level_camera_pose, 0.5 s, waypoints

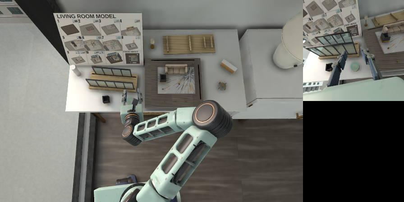R -99 1052 331, -8 58 81, 99 -1 10, 53. Base. Camera 1172, 0 96 27, 100 0 0
R475763333492558581599499510053 B500500500

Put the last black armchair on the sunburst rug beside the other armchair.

R440775325486561578598499518056
